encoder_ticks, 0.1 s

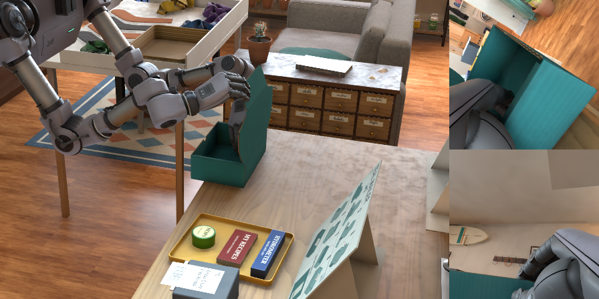R joints 22 -7 108 55 -41 -23, 652 -76 1111, 62 70 -35, 51 -1 86, 0, tips 17 43 123, 22 60 126, 5 52 124, -11 50 121, -29 52 110. L joints 35 -9 77 29 -91 -93, 624 102 862, 38 -1 -93, 9 100 3, 72, tips 15 -3 124, 24 -90 125, 5 -91 125, -15 -91 122, -37 -91 108. Torso joints 440. Base. Camera 1059 -1665 1781, -24 85 -46, 96 29 2
2293,1974,3274,2669,1577,1786,0,17,43,123,22,60,126,5,52,124,-11,50,121,-29,52,110,2442,1951,2920,2380,1008,986,72,15,-3,124,24,-90,125,5,-91,125,-15,-91,122,-37,-91,108,440,0,0,2048

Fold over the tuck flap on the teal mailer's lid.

2252,2024,3255,2941,1650,1507,0,18,69,110,19,40,118,5,46,121,-11,50,121,-30,53,110,2433,1942,2914,2352,1015,977,73,15,-3,124,24,-92,125,5,-91,126,-15,-90,122,-38,-91,108,440,0,0,2048
